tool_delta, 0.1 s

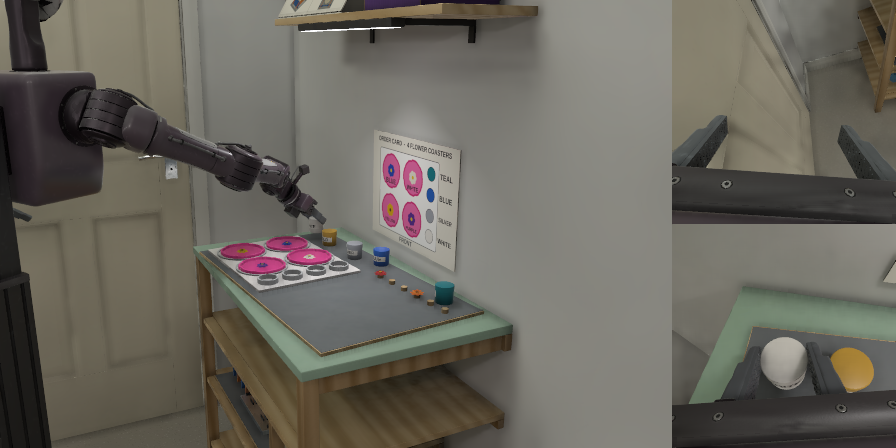R -60 513 1903, 55 66 51, 67 0 -74, 44. L -941 472 1906, 62 58 53, 33 42 -84, 110. Base. Camera 1389, 0 27 96, 100 0 0

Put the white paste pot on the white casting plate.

R495522459500500500496 L500500500500500500500 B500500500
